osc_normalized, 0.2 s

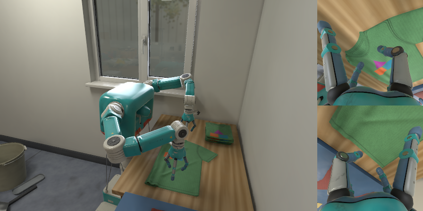R 468 -372 923, 0 0 -100, 100 8 0, 49, tips 0 -31 123, 93 0 111, 0 31 123, -90 0 114. L 438 32 922, 0 0 -100, 100 7 0, 48, tips 0 31 123, 94 0 111, 0 -31 123, -95 0 110. Base. Camera 624 -1112 1560, -31 87 -38, 94 34 3

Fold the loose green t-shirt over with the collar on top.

[0.125, 0.008, -0.011, 0.000, 0.000, 0.000, 0.22, 0.000, 0.000, 0.000, 0.000, 0.000, 0.000, 0.000, 0.000, 0.000, 0.000, 0.000, 0.000, 0.123, 0.011, -0.014, 0.000, 0.000, 0.000, 0.23, 0.000, 0.000, 0.000, 0.000, 0.000, 0.000, 0.000, 0.000, 0.000, 0.000, 0.000, 0.000, 0.000, 0.000, 0.000]
